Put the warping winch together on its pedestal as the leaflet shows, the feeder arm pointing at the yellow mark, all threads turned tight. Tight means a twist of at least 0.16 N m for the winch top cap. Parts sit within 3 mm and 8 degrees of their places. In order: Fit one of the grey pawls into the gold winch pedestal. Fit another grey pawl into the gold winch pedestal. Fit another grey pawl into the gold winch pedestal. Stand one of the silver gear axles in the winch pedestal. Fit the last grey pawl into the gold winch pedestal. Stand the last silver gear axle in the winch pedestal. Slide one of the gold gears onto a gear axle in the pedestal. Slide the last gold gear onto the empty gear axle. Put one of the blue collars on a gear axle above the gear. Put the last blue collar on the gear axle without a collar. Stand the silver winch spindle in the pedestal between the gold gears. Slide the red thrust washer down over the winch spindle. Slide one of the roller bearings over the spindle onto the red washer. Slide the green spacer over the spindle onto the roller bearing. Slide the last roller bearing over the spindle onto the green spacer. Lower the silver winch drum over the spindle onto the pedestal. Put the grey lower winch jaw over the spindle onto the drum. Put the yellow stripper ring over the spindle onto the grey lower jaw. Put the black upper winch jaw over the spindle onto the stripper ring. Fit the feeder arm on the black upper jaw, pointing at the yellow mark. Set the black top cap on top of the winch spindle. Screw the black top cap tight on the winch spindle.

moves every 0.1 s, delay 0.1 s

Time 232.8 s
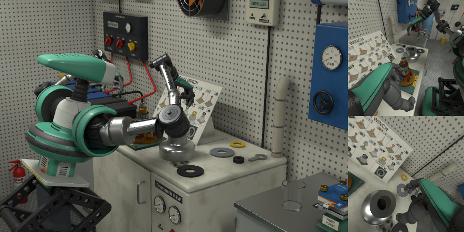C517 R509639744499600500581500558067t515506625i524588626m506588625r490541566l478539559e502629655 L426643816486580442403502526044t515493620i515413621m507457574r490460566l479461560e341649832

hold
hold
Lt500501501i500498501
Lt501506503i500493503
Lt501512504i500491504
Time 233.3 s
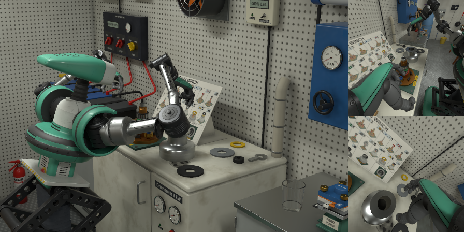C517 R509639744499600500581500558067t515506625i524588626m506588625r490541566l478539559e502629655 L426643816486580442403502526046t515494621i515411622m507457574r490460566l479461560e341649832

Lt502515502i500489502
Lt502512500i500489499
Lt499506499
hold
hold
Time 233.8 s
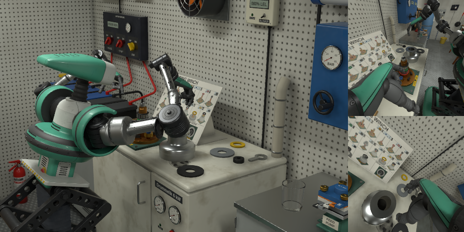C517 R509639744499600500581500558067t515506625i524588626m506588625r490541566l478539559e502629655 L426643816486580442403502526071t516512623i515395624m507457574r490460566l479461560e341649832

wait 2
Rt500498500i499503500m500493498
Rt500492500i496509500m499474488
Rt500486499i494514499m499462470
Rt500485498i493513498m500467458
Rm501483468
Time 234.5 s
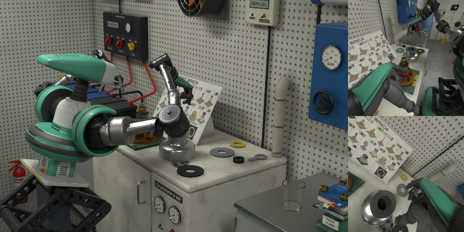C517 R509639744499600500581500558066t515495624i519600625m505553602r490541566l478539559e502629655 L426643816486580442403502526071t515512623i515394624m507457574r490460566l479461560e341649832

Ri498503499m501495485
Rm501498493
Rm500500495
hold
R500500499501500501500t500510502i499490502 L503499496500499500500t500491502i500510502
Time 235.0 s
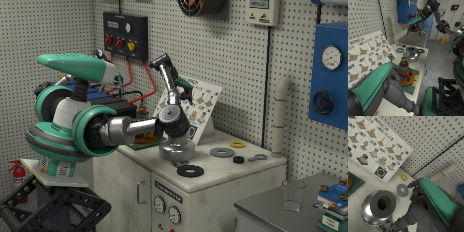C517 R509639744499600500581500558071t515488623i515605624m506543575r490541566l478539559e502629655 L426643816486580442403502526071t515512623i515394624m507457574r490460566l479461560e341649832

R501500496503499502500t500516502i499485502 L514497486500495500500t499486502i500515502
R502502494506499504500t500516501i500484501 L527496474500491500500t500485501i500516501
R504507492508498506500t500512500i500489500 L539497463500486500500t500489500i500512500
R506514492510498508500t500511500i500490500 L546500458500483500500t500491500i500511500
R507521492512497510500t500507500i500490500 L549503457500480499500t500489500i500510500
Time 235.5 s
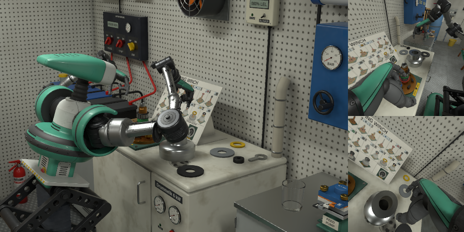C517 R509641742493599509580500560042t515507624i515586626m506543575r490541566l478539559e501632650 L438642805494580441401502512044t515494625i515415625m507457574r490460566l479461560e346651834

R508525492514497511500t500506500i500496500 L550506457500477499500t500490500i500505500
R509527493515497511500i500496500 L550507457499475499500t500501500
R509528494514497511500t500503500 L550509458498474499500t500498499i500507499m500500498r500500498l500499498
R509529495514496512500t500499500i500498500 L550512459497472499500t500499500i500502500m499500500r500499500l500499500
R509531495514496512500t501505499i501493499m500500499 L550516460496471498500t500496500m500500501r500500501
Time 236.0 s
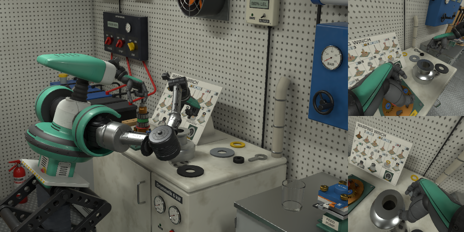C517 R513653740474592530577500564030t515515624i515577626m506543575r490541566l478539559e494642633 L463646784518580442404502473030t515486624i515425625m506457573r490460565l479461559e364654837

R509531494513496512500t501500500i500499500 L548523462494471497500t500498500r500500501l500500501
R508531494513496512500t500501500i500501500 L545531466493473497500i500499500e553508491
R508528494512496511500m500500501 L540542472493477496500e545516487
R508526495510497509500 L534547478495483496500e535523486
R509520497507498507500 L525546484496489497500e522525488
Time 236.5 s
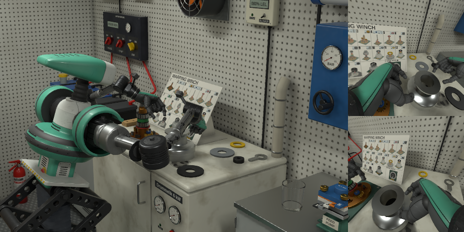C517 R516668737455576546572500569028t515516624i515576625m506543574r490541566l478539559e486646623 L486660767545573448424501435028t515483624i515423625m507457575r490460566l479460560e390658834

R507515498505499505500 L516537490498494499500e512519491
R504507499 L508522496
hold
hold
hold
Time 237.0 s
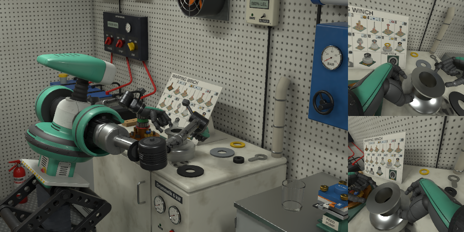C517 R518673737450571550571500570028t515516624i515577625m506543575r490541566l478539559e485647622 L493673763550571450429500430028t515483624i515423625m507457575r490460566l479460560e396665830

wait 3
R499499500
hold
hold
R497501503 L503502497
R493503506 L506504493
R491505508 L508505491
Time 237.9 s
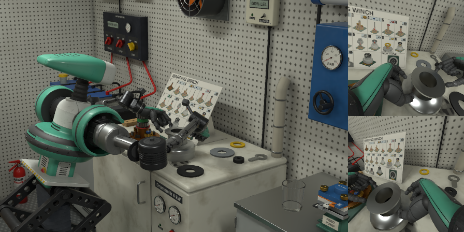C517 R518673737450571550571500570028t515516624i515577625m506543575r490541566l478539559e485647622 L493673763550571450429500430028t515483624i515423625m507457575r490460566l479460560e397665830

R492504508 L508504491
R492503509 L508503491
R491502509 L508502491
R491501509 L509501491
R492500508 L508501492
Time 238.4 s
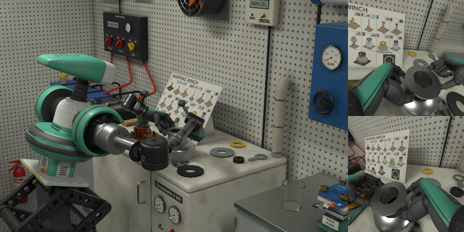C517 R514675741450571550571500570028t515516624i515577625m506543575r490541566l478539559e486648623 L497675759550571450429500430028t515483624i515423625m507457575r490460566l479460560e402667827

R494500505 L505500494
L502499496
Rt503502500 Lt502495500i501505500m500500499
Rt503507500i502493500m500500499 Lt503489499i502511499m500500497r500500498l500500498
Rt503512499i502488499m500500497r500500497l501500498 Lt504483498i503517498r500500497
R496495502t503517498i502483498 L501495497m500500497r500500497l501500497
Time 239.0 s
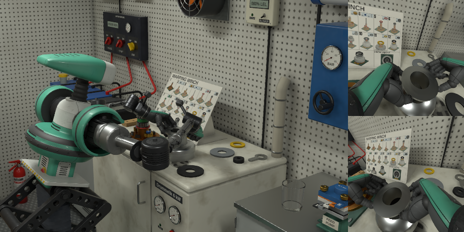C517 R512675743450571550571500570030t513515624i514579625m506543574r490541566l478539559e486648624 L499675757550571450429500429031t513484624i514421625m507457573r490460566l479460559e405667826

R496487503t503515498i502484498m500500497r500500497l501500497 L501487498t504485498i503515498m500500497r500500497
R494476505t504513498i502487498m500500497r500500497 L499475500t504487498i503512498m500500497r500500497l501499498e504486502
R490464508t506509499i503491499m500500497l500500498 L494462504t505490499i502509499m500500497r500500497l500500498
R484456512501500499500t506506500i502493500m500500497r500500497l500500498 L489455508500502499500t506492499i502507499m500500497r500500497l500500498
R481452516501501499500t506504500i502495500m500500497l500500498 L486452512t506494500i502507500m500500497l500500498
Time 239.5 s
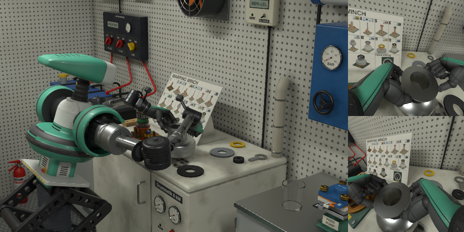C517 R512668744450571550572501570028t511517624i513578625m506543569r490540561l479539555e487648625 L498669758549571450429499429029t511483624i514422625m507457568r490460561l479460555e405663827

R479452520501501500500t506503500i502496500m500501498r500501499l500501499e515491519 L484451516500503499500r500499498l500499498
R477453522501502500500t506502500i502496500m500501500 L482452519500503499500t507492500i502509500m500499498
R475455524i502497500m500500502r500501502l500500501 L480454520500504499500t507491499i502509499m500499498l500499498e481480512
R472456525500502500500l500500502 L478456521t507492499r499499499
R471457526500502500500t507505500i502495500 L476457523500504499500t507493499i502507499
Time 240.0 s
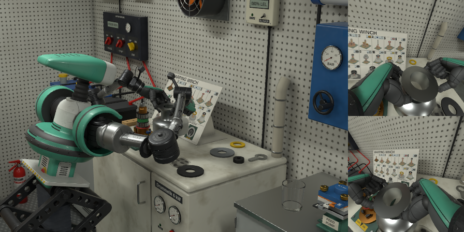C517 R503647753452571552574500567030t510516624i513578625m506544567r490541560l479540554e494644633 L491647768547571449427499432030t511484624i513422625m507456564r490459558l478459552e399654831

R470459527501503499500t507508500i502493499l501500500 L476459525500504499500t507493500r500499499
R469461528501503499500t507509500i502491499m500501498r499500498l500500498 L475461526500504499500t507491499i502509499
R468463529501503500500m500500497e512477539 L474463527500504499500t507489499i502511499r500499499
R467465530501503500500r500501497l500501498e509474540 L472465528500504499500
R465468532501503500500t508508500i502492500m500501498e506472541 L471467529500504499500t508489499m500499499
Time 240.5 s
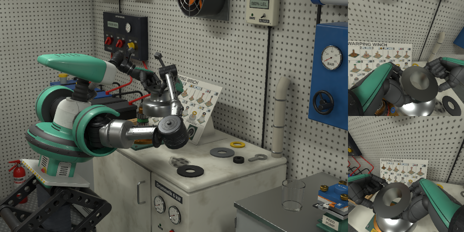C517 R491629766455571554577501564030t510516624i513578625m506544567r490541560l478540554e502636649 L479630781545571446423500436030t511483624i513422625m507456564r490458557l478459551e388649836

R464473534501503500500e502472544 L469472530500504499500t508490499
R462478535501504499500t508507500i502493500l500500499 L468477532500505499500
R464489533501504499500t508506500i502494500 L470489531500505499500e466503502
R468501530501503500500t507506500i501495500m500499501l500500501 L474501526500504499500
R476511521501502500500t507505500i502496500m500499502r500499501 L481511517
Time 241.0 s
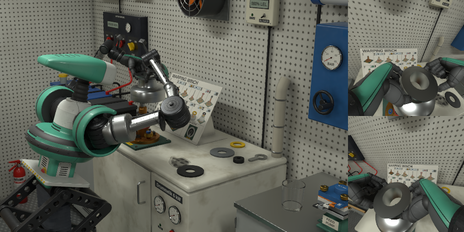C517 R476619782459571557581500559031t511516624i513578625m506545565r490542558l478541552e503624669 L464619798541571443419500441030t511483624i513422625m507455563r490457556l478459551e373648838

R485516512m500499503r500499502l501499502 L489516507i502509499r500499499
R493512505t507504500r500499502l501499502 L497512500500501499500
Rt507505500r500500502
Ri501494500
Rt508507499i502493499r499500500 L499496495
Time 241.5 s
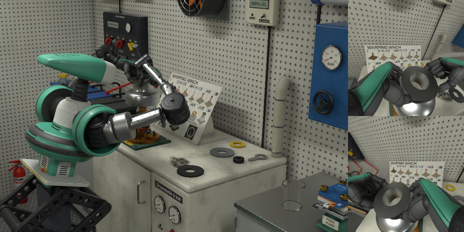C517 R470626788459571558582501557030t511516624i513578625m506544568r490541560l479540555e503624674 L459626804540571442418500442030t511483624i513422625m507455563r490457556l478459551e361652837

Rm500500499r499500499l500501499 Lt509491500
R496498501 L499498496
R496504500500500500500t508509500i502492500m500500498r500501498l500500498 L500503496
R496510500t508512499i502489499m500501498r500501498l500500498 L500510495499501500500t509491499
R497518500499500501500m500501498r500501498l500501498 L500518495
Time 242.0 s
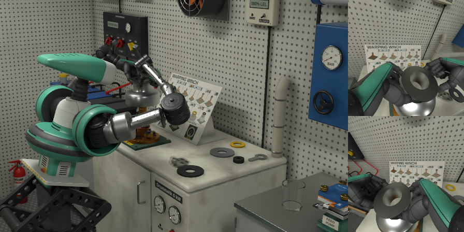C517 R470626788460571558582501557030t511516624i513578625m506544567r490542559l478541554e503624674 L459627804540571442418500442031t511484624i513422625m507455563r490457556l478459551e360652837

R497523500t508510499i502490499m500501498r500501498 L500524495499500500500
R497527500t508509499i502491499m500500498l500501499 L500527495499500500500
R496527501t508508500i502492500e502508497 L500527495
R496527501t508507500i501493500l501500500 L500527496
R496526501m500500501 L499526496
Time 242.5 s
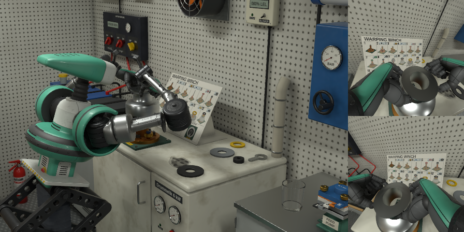C517 R470639788459571557582502557030t511517624i513578625m506545563r490543557l478542551e505629672 L459640804539571441418498443030t511483624i513422625m507455563r490457556l478459551e352655835

R497521501500499500500t508506500r500500501 L499521495
R497515501i502493499r500499501l500499501 L500514495t509490499
R497507500i502494500m500500501 L500506495
Rt507506500m500500502r500499501
Rt508508500i502493500l501500501
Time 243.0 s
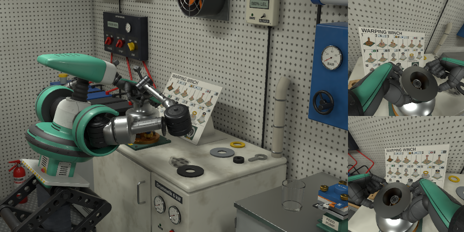C517 R470650787458571556582503557030t511516624i513578625m506545564r490542558l478541552e506634671 L459650804539570441418498443030t512483624i513422625m507455563r490457556l478459551e344654833

Ri502492499m501500500l501500500
Rm500500499r500501499
R497497502t508506500i502494500 L500497497
R498499503 L501499497
R498501503t508507500i502493500 L501502498
R498503502 L501503497
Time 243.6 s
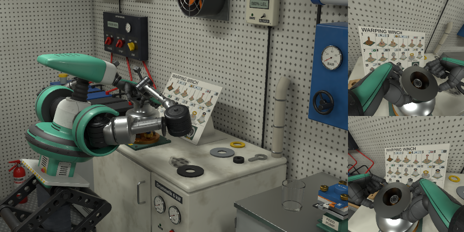C517 R470651788459572556582503557030t511516624i513578625m506545565r490543558l479541552e506634671 L459651804539571441418498443030t512483624i513421625m507455563r490457556l478459551e344654833

R497503501 L500503496
R496503501 L500503495
R496503501t507506500i501494500r500500501 L500503496
R497504501m500500501l500500501 L500503496
R497502501t507505500r500499501 L500502496
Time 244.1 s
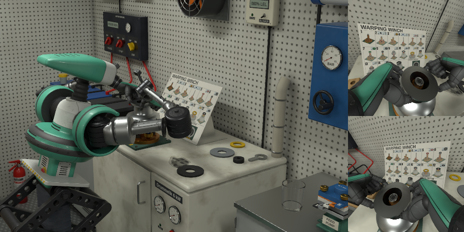C517 R470654788459571556582503557030t511516624i513579625m506545565r490542558l479541553e506636671 L459655804539570441418498443030t512483624i513422625m507455563r490457556l478459551e342653832

hold
Rm500499501
Ri502494500r500500501
Rl501500501
R496497501m500500501 L500496496
R497501501 L500500496
R497506501 L500505496
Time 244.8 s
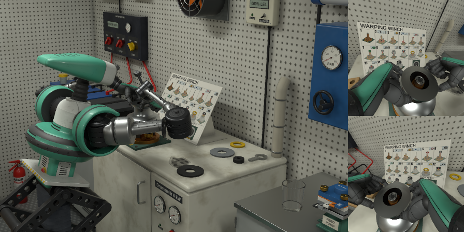C517 R470655788458571556582503557030t511516624i513579625m506544567r490542560l479541554e506636671 L459656804539571441418498443030t512483624i513422625m507455563r490457556l478459551e341653832

R497509501 L500509496
R496511501e500502502 L500510496
R496511501 L500510496
R496511501 L500511496
R497511501 L500511496
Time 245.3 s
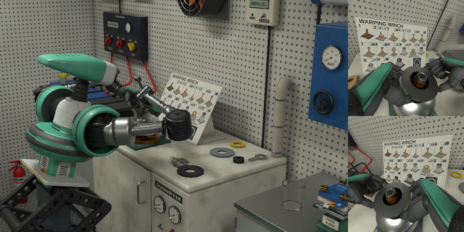C517 R470661788459571556582503557030t511516624i513579625m506544567r490542560l479541554e506638670 L459662804539571441418497443030t512483624i513422625m507455563r490457556l478459551e339652831

R497511501 L500510496
R497509501 L500507496
R497505501 L500505496
R497501501 L500501496
Lt507493500i501507500
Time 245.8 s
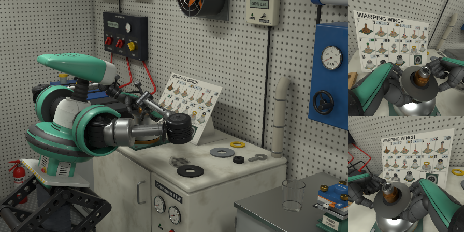C517 R470667788459571557582502557030t511516624i513579626m506544567r490542560l479541554e507641670 L459667804539570441418498443030t512483624i513422625m507455563r490457556l478459551e337650830

L501500496m500501502r500501501l500500501
Rt506506499i501493499
Rm500500499r500500499l500500499 Lm500501502r500501502l501501502
R499501499t503503500i501497500 L500501497t504496500i501504500r500500501l500500501
R503502493t500500501i500500501m500500501r500500501l500500501 L499502499t500499500i500499500m500499499r500499499l500500499
R508501487t500499500i500501500m500500501r500500501l500500501 L497503501499500500500t500501500
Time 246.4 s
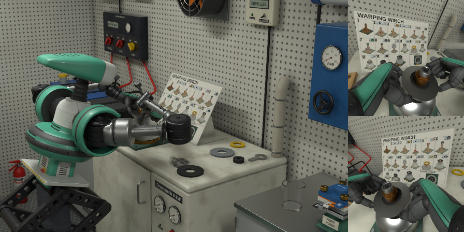C517 R470667787458571557582502557030t513517624i514579625m506544567r490542559l479541553e507642670 L459668804540570441418498443030t513484624i513421625m507456565r490458558l478459553e337650830

R512497481t499497500i500502500 L495503505t500502500i500498500
R514492480t500493500i500506500m500500502r500500502l500500501e496495473 L493501508t500503500i500498500
R513487480t502491500i501508500m500500504l500500502 L492499510t500506500i500495500m500501503r500501502l500500501
R512483483m500500505 L492497510t501508500i501493500m500502506r500502506l501501504
R510479486m500500504r500500502l500500502 L493495510t502507500m500501507r500501504l500501503
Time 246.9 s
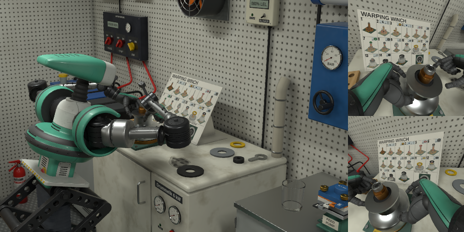C517 R476664778459571557582502557041t514509624i514586626m506544571r490542562l478541556e505641659 L456668807540570440418498443037t513488624i513417625m507456566r490458558l478459552e333645828

R508478489 L494493508m500500506l501501505
R506477491r500500502 L496492505m500500504r500500502
R504482494m500500501l500500501 L498493503i501500500l501501504
R502490497r500499501 Ll500500502
Rr500499501 Lm500500501r500500502
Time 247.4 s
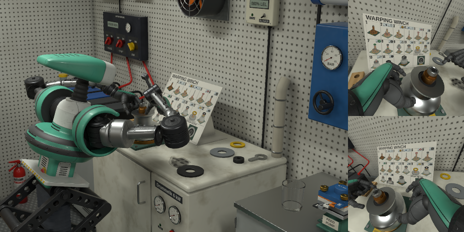C517 R479655774459571557582502557044t515506624i515587625m506544574r490542564l478541558e503638652 L454666811540570440418498443045t515494624i515413625m507457573r490459563l479461559e330640826

Rr500499502l501498502 Ll500500501
hold
Rl501499501 Lr500501501
Rt500495501i501507499m500501505r500500501
Rt500481498i502522494m499510521r499502515l500499505 Lr500501501
Rt500468491i504531488m498544539r496523540l499506529
Rt499468486i505529487m498577529r494563544l494540544
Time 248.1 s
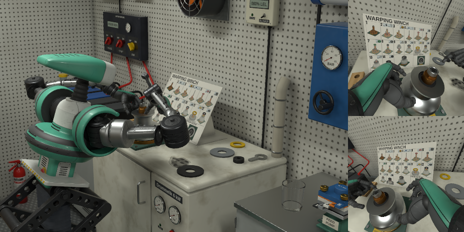C517 R480654774459571557582502557057t514499624i516597624m506545583r490540571l479538561e503638652 L454666811540570440418498443045t515494624i515413625m507457574r490460565l479461560e330640826

Rt498477485i504521488m499573508r495586518l488578523
Rt500489490i502511492r500564496l489575494
Rt502495494i501505496r503529490l497544478
Rm500504498r503508495
R502500499499500499500t501502502i500498503m500498503r501499502l504496504
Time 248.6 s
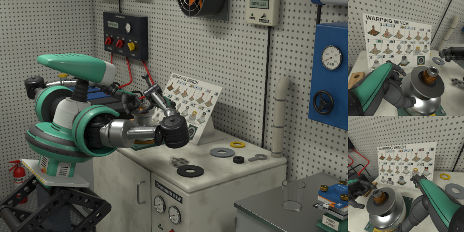C517 R480654774459571557582502557096t514464607i521629607m504629609r486628606l468621589e503638652 L454666811540570440418498443045t515494624i515413625m507457574r490460566l479461560e330640826

R513505496496498496500t500508507i500492507m500491507r500492507l503489511
R528512493492496492500t500511509i500487510m500487510r500488510
R545519490489494489500t500511508m500489508r500489508
R556523488488493487500t500508505i500494504m500495503r500494504e498503494
R561525488488493486500t500503503i500499501m501500500r500497502e498501494
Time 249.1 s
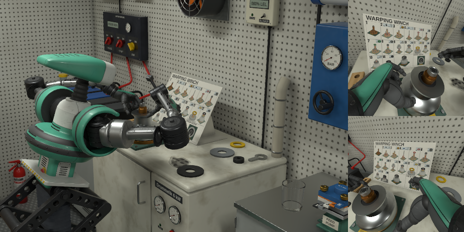C517 R490659771463580548579500561096t515474615i521618617m504618619r487618615l472613596e503639651 L454666811540570440418498443045t515494624i515413625m507457574r490460566l479461560e330640826

R562525489488493486500t500501500i500494503m500497501
R562525490488493485500t500494496i500498501m500498501
R562528490488492485500t500499499
R562528490488492485500t500506502i500499500
R561528490488492486500t500518507i500492503m500497501
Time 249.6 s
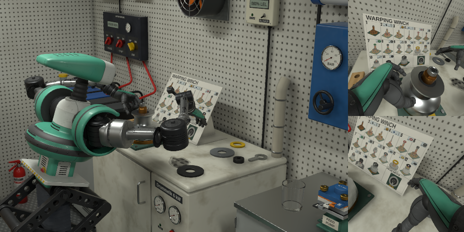C517 R521673765479594526570496571096t515475616i521614619m504615620r487615617l472613596e503641651 L454666811540570440418498443045t515494624i515413625m507457574r490460566l479461560e330640826

R560529489487493485500t500501500i500501500m500500501
R557530488487493485500t500502500i500501500m500499500e505502517
R548528488489494486500t500493498i500504499m500502500
R536524489492495489500t500496499i500502499
R519514493496497493500
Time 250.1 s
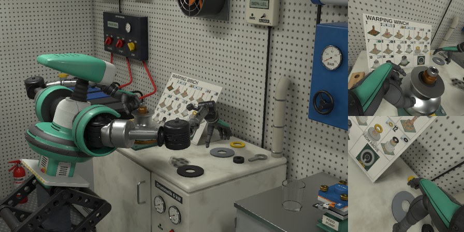C517 R551688758500600503560498580096t515483619i521613620m504614620r487615617l472613596e505643658 L454666811540570440418498443045t515494624i515413625m507457574r490460566l479461560e330640826

L499499499
R500499499
hold
hold
R500501501
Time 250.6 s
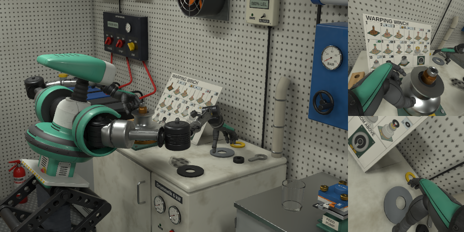C517 R556692756506600500557497582096t515480619i521614619m504615621r487615617l472613596e505644659 L454665810540570440418498443045t515494624i515413625m507457574r490460566l479461560e330640826

R500503501
R499505500
R499505500
R500505500
R500505500
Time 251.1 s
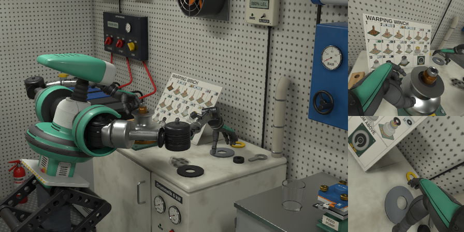C517 R556693756506600500557497582096t515480619i521614619m504615621r487615617l472613596e505645659 L454665810540570440418498443045t515494624i515413625m507457574r490460566l479461560e330640826

R500506499
R500505500
R500505500
R500505500
R500505500
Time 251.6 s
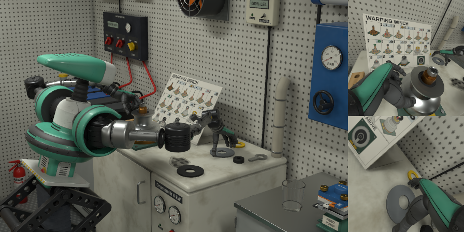C517 R556696756506600500557497582096t515480619i521614619m504615621r487615617l472613596e505646659 L454665810540570440418498443045t515494624i515413625m507457574r490460566l479461560e330640826

R500505500
R499504500
R500500500
R500499499
hold
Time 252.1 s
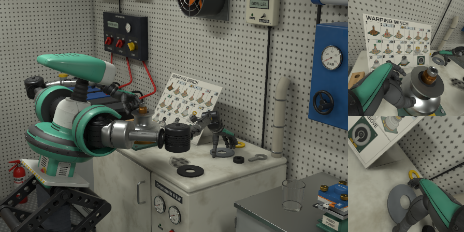C517 R556698756506600499557497582096t515479618i521614619m504615621r487615617l472613596e505647659 L454665810540570440418498443045t515494624i515413625m507457574r490460566l479461560e330640826

hold
hold
R500500500t500500499
Rt500502501i500499501m500498501r500498501l500499501
Rt500504502i500495503m500494503r500494503l500496503
